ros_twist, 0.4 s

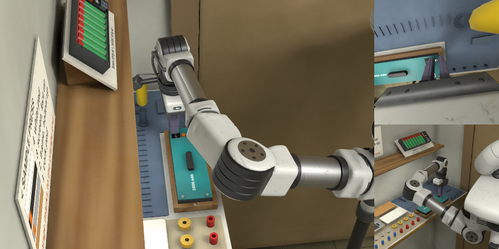R 598 -366 44, 0 -1 -100, -14 -99 0, 12. Camera 899 635 1021, -23 -69 -68, -95 32 0

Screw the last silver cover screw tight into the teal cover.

twist: {linear: {x: 0.001, y: 0.000, z: 0.001}, angular: {x: 0.00, y: 0.01, z: 2.20}}
gripper: {position: 0.000}
